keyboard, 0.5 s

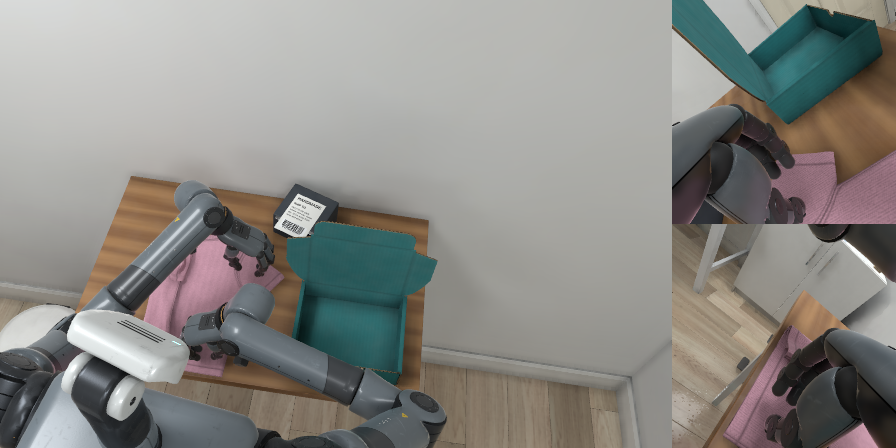R -169 1281 588, 4 100 0, -99 4 12, 19, tips 17 31 122, 25 65 124, 6 67 124, -14 67 121. L -98 1263 791, 0 100 -1, -99 0 12, 29, tips 17 -24 123, 26 -70 124, 6 -70 125, -15 -69 121. Base. Camera 1323, 6 81 59, 100 -8 0

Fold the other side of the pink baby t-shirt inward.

R> d8 f5 s3 j2 z5 thumb 0 3 0 index 0 -2 1 L> d28 f19 s2 x1
